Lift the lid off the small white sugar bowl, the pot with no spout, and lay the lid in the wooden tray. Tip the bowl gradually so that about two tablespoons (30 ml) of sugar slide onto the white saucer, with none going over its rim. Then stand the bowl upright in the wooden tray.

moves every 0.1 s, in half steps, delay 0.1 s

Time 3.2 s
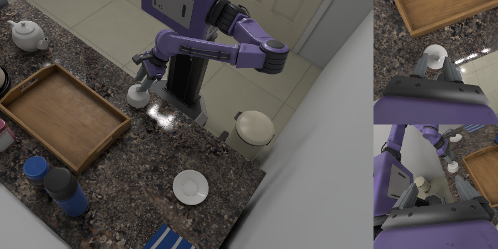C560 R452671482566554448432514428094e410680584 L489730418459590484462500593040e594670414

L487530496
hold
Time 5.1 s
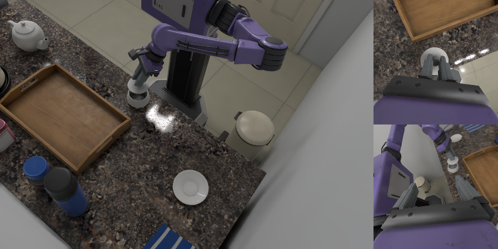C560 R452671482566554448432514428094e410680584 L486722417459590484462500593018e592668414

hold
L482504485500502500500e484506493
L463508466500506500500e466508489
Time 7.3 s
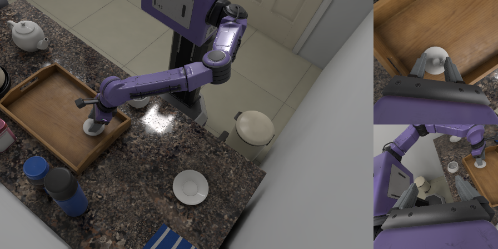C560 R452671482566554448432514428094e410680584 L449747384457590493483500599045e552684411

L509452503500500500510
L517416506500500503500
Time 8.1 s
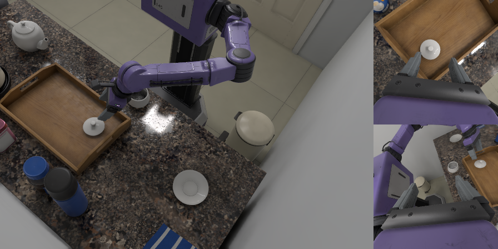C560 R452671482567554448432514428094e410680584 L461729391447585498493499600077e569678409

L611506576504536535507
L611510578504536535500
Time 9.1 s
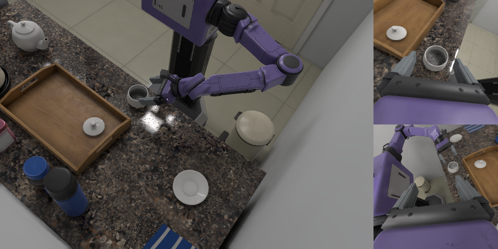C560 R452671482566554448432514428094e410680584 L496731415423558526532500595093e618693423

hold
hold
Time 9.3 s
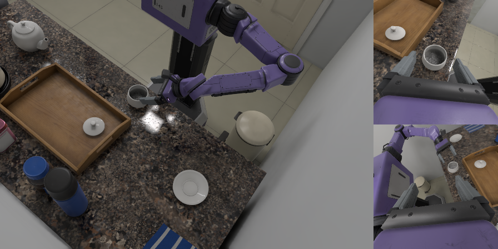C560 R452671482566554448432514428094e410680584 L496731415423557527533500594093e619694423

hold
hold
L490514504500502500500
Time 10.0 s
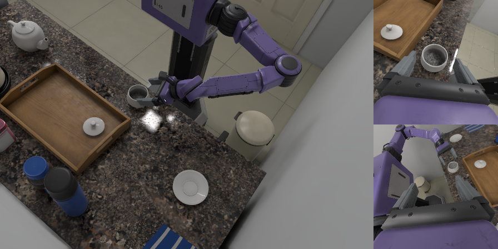C560 R452671482566554448432514428094e410680584 L493736416423557528534500594093e617694422

L453576519
L462564516
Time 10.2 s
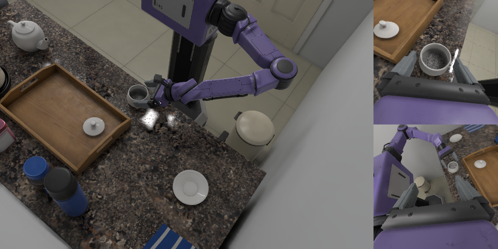C560 R452671482566554448432514428094e410680584 L489742418423557528535500594093e613695419

L470550513500500500500
L482532507
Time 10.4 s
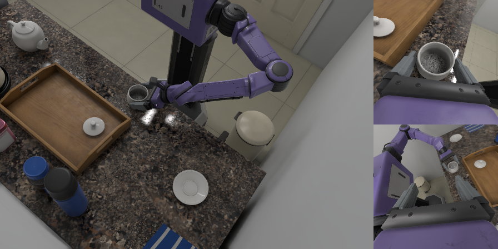C560 R452671482566554448432514428094e410680584 L486747419423557528535500594093e610696417

hold
hold
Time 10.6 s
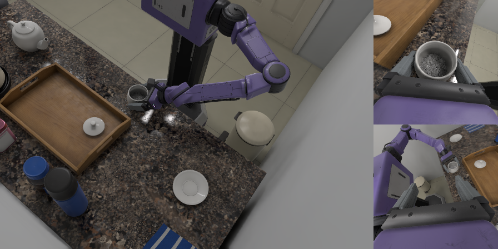C560 R452671482566554448432514428094e410680584 L485750420423557528535500594093e608697416

L499502501500500500460
L499500501500500500460
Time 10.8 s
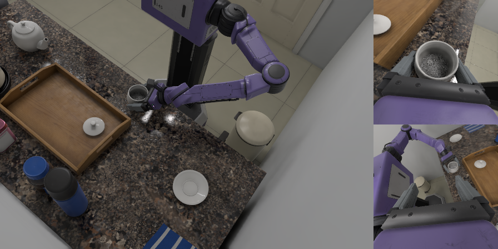C560 R452671482566554448432514428094e410680584 L484750420423557528535500594093e607697415

L500500503500500500490
L499500501500500500490
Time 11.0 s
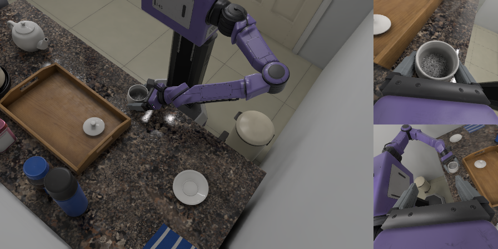C560 R452671482566554448432514428094e410680584 L484750420423557528535500594088e607697415

L500498500500500500490
L500484500
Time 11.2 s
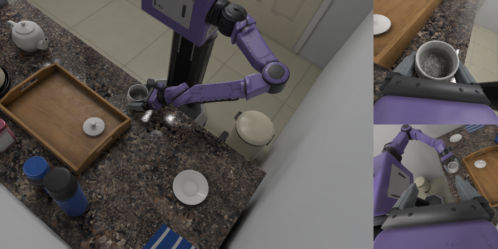C560 R452671482566554448432514428094e410680584 L484750420423557528535500594088e607697415

L500464500
L500438500
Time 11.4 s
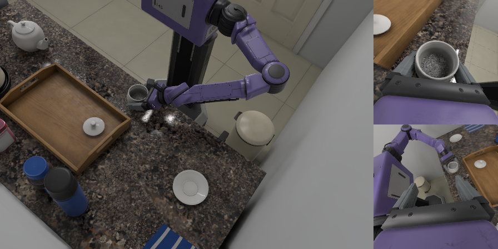C560 R452671482566554448432514428094e410680584 L484750420423557528535500594088e607697415

L500422500
L500424500
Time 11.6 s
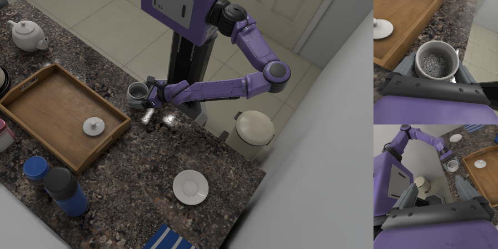C560 R452671481566554448432514428094e410680584 L484745420423557528534500594088e608696416

L501436501
L500458500
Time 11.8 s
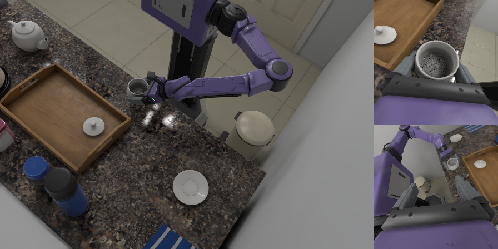C560 R452671482566554448432514428094e410680584 L484740420423558528534500594088e608694416

hold
hold
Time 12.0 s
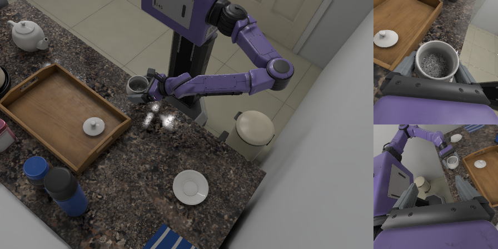C560 R452671482566554448432514428094e410680584 L484736420423557528534500594088e609693416

hold
hold
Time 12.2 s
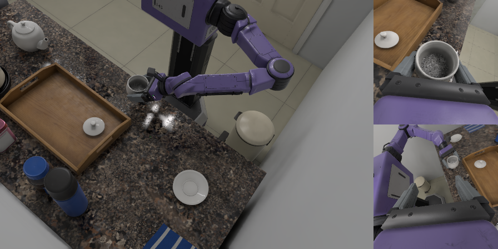C560 R452671482566554448432514428094e410680584 L484735420423557528535500594088e609693416

L515498482494498494500
L531498457487496487500
L552498425479494479500
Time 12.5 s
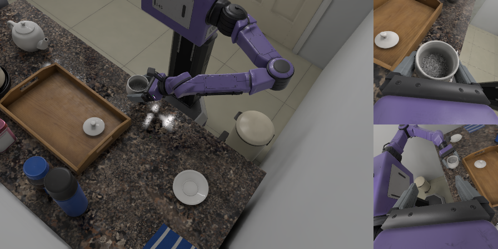C560 R452671482566554448432514428094e410680584 L485735419423558528534500594088e609693416

L569498402470492470500
L580498385467490465500
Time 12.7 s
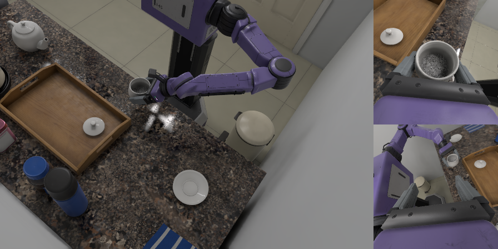C560 R452671482566554448432514428094e410680584 L488735415426562524533503594088e611692417

L587496378464488462500
L590496372463486461500
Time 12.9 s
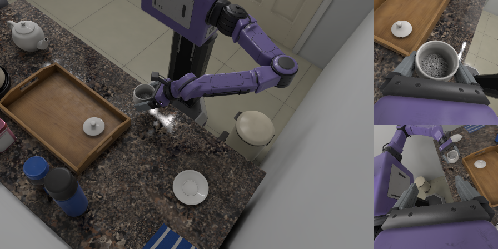C560 R452671482566554448432514428094e410680584 L493735407431570517532508594088e612691419

L590496372462486462500
L591498371462486459500
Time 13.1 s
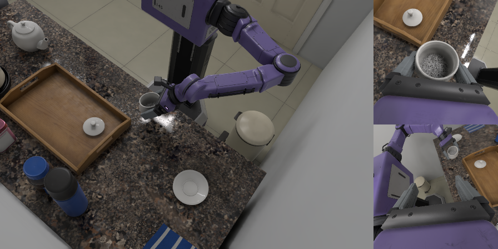C560 R452671481566554448432514428094e410680584 L498735400436576511530512594088e614690420

L591498371462486459500
L591498371462486459500
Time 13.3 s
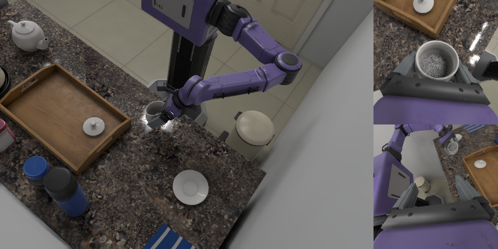C560 R452671482566554448432514428094e410680584 L505735390443582501529519594088e615689420

L593500372462488459500e493494496
L593500372460488461500
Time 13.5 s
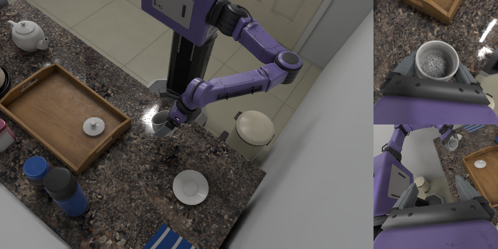C560 R452671481566554448432514428094e410680584 L513735378455588488527527592088e614688420

L593502372460488461500
L593504372462486462500
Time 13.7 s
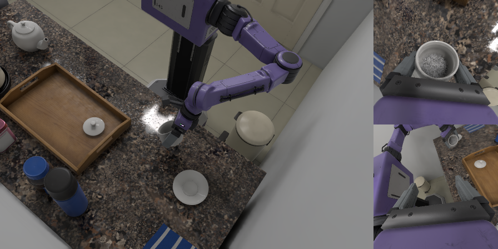C560 R452671482566554448432514428094e410680584 L519735370462590480528531591088e614687420

L593506372460486461500
L593508372462488459500
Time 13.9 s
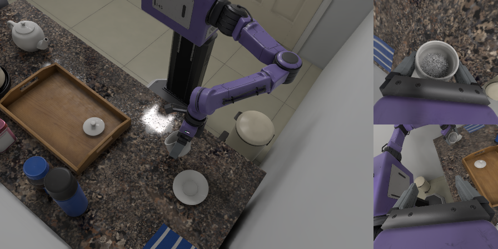C560 R452671481566554448432514428094e410680584 L527736358474591468528539587088e613687419

L593510372462488459500
L591510374463488461500
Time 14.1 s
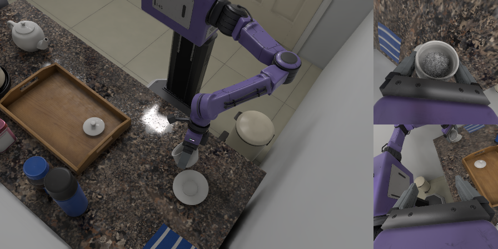C560 R452671481566554448432514428094e410680584 L533736351482590460529543585088e612686419

L587512381463488463500
L573510401467490468500
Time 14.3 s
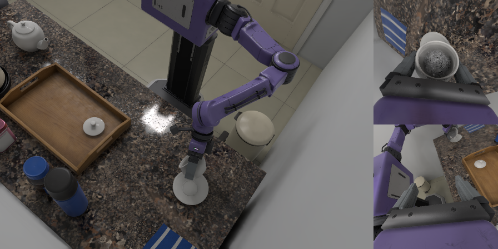C560 R452671481566554448432514428094e410680584 L541737339495586449532549581088e610686418

L557508425474494475500
L535504453483496483500
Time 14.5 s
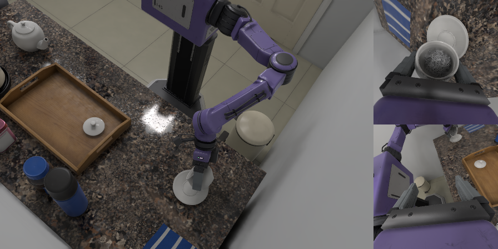C560 R452671481566554448432514428094e410680584 L548739330505581442534553577088e608686417

L520500474
hold
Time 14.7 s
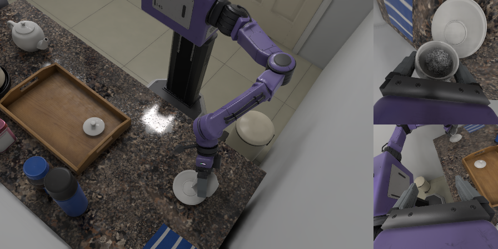C560 R452671481566554448432514428094e410680584 L551739325510578438536556575088e607686416

hold
hold
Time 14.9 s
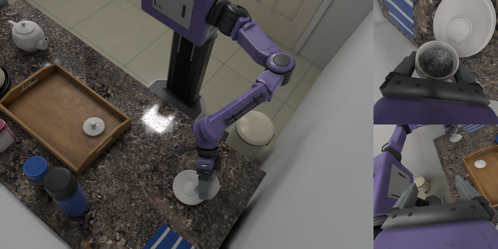C560 R452671481566554448432514428094e410680584 L552739324511577437537556574088e607686416

hold
hold
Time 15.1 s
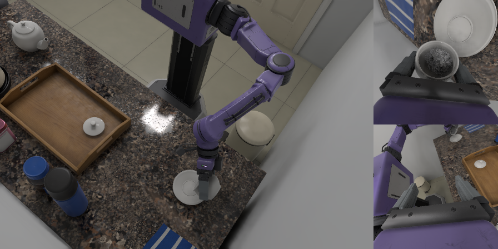C560 R452671481566554448432514428094e410680584 L552739324512576436537556574088e607686416

hold
hold
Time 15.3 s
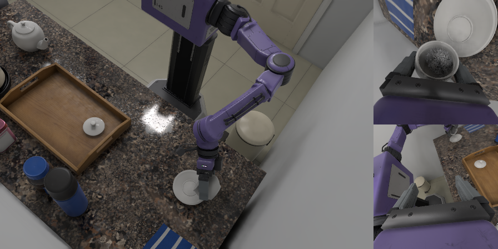C560 R452671481566554448432514428094e410680584 L552739324512576436537556574088e607686416

hold
hold
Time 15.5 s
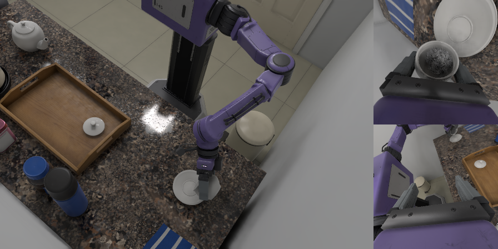C560 R452671481566554448432514428094e410680584 L552739324512576436537556574088e607686416

hold
hold
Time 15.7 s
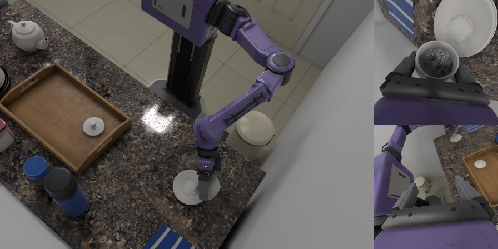C560 R452671481566554448432514428094e410680584 L552739324512576436537556574088e607686416

L497500509490500487500e497506497
L494504514481500473500
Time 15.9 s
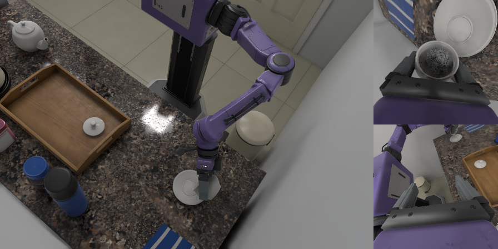C560 R452671481566554448432514428094e410680584 L552739324512576436537556574088e607686416

L492506520474500463500
L489504523471500458500
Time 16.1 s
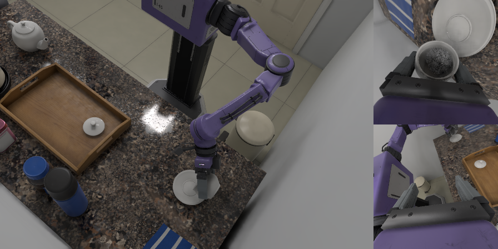C560 R452671481566554448432514428094e410680584 L552740325515574434539557572088e606686415

L489504523470500456500
L486502523471500458500
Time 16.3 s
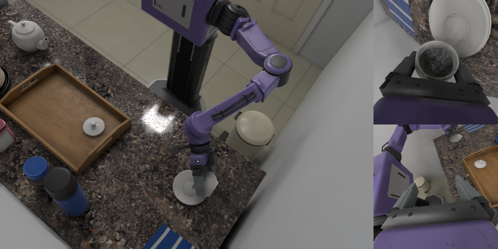C560 R452671481566554448432514428094e410680584 L551740327524565428547557567088e605686415

L475502514479500468500
L459500505486500480500
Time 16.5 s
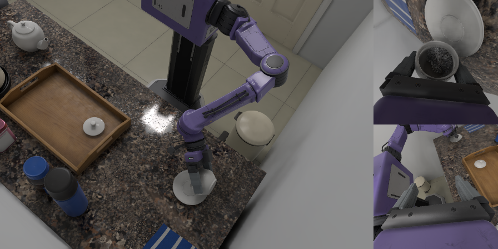C560 R452671481566554448432514428094e410680584 L550741328531556423554557563088e602685413

L452498489491500489500
L453498473496500493500
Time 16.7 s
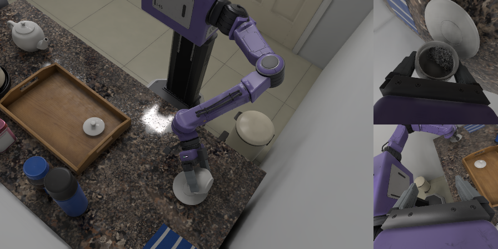C560 R452671481566554448432514428094e410680584 L547741329534551421557556561088e598684412

L467496459497500494500
L481496451
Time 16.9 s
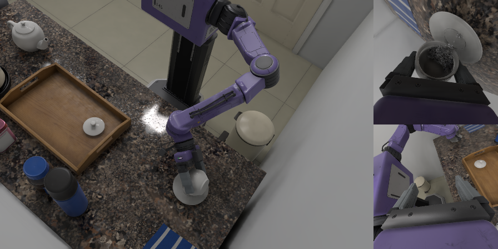C560 R452671481566554448432514428094e410680584 L543741326535549421558556560088e593684410

L502498449497500497500
L517496452496502496500
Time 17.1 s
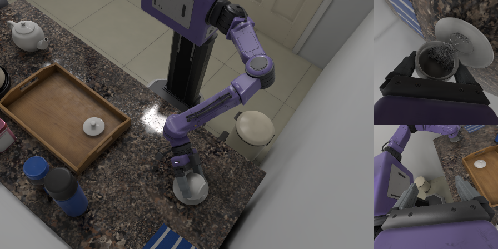C560 R452671481566554448432514428094e410680584 L542741322536549420558555560088e589684409

L534496463
L545496477496500496500
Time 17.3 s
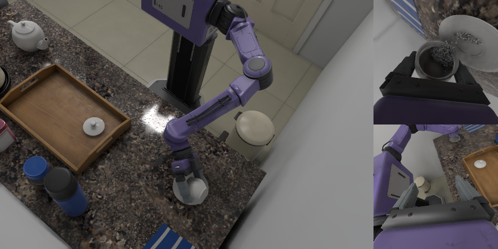C560 R452671481566554448432514428094e410680584 L543741320536548420558555560088e587685409

L552496495496500496500
L554496514
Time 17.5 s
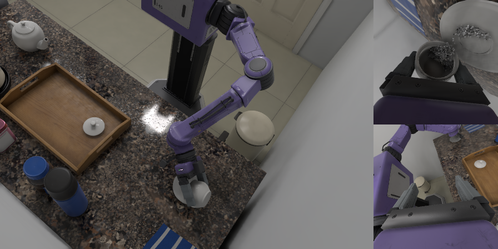C560 R452671481566554448432514428094e410680584 L547741317536547419559555559088e588685409

L545496531497500494500e552502515
L534498545
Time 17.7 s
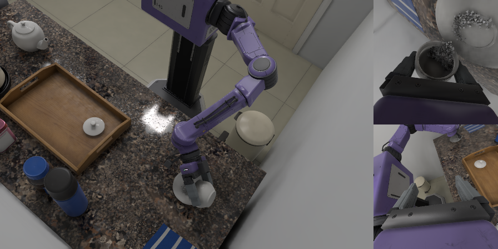C560 R452671481566554448432514428094e410680584 L551741318537546419560555558088e592685410

L514496554497500494500
L496498555
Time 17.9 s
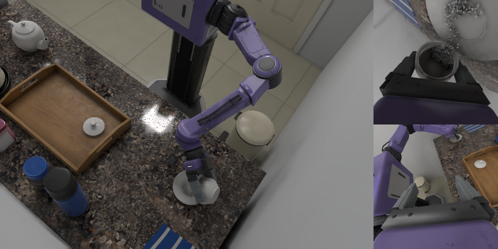C560 R452671481566554448432514428094e410680584 L554740321537545419561554558088e596685411

L478498551497500494500
L462498541
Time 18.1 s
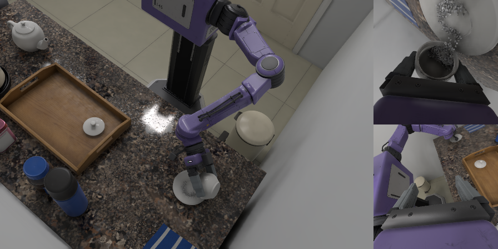C560 R452671481566554448432514428094e410680584 L553740325538544418561554557088e598685412

L449498526497500494500
L445498510
